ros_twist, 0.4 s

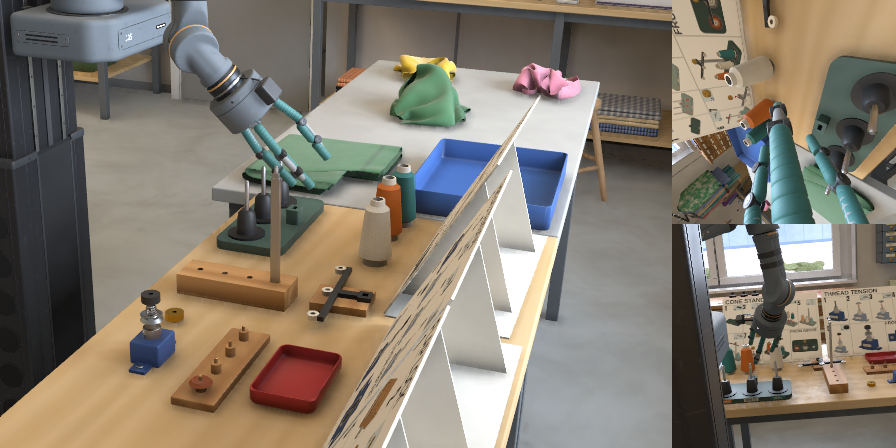R 550 -121 129, 60 28 -75, -45 -66 -61, 74. Base. Camera 1075 -1656 682, -27 89 -37, 95 30 3

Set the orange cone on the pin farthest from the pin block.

twist: {linear: {x: 0.177, y: 0.088, z: 0.044}, angular: {x: 0.56, y: 0.03, z: -0.37}}
gripper: {position: 0.074}
cmd_vel: {linear: {x: 0.000, y: 0.000}, angular: {z: 0.000}}
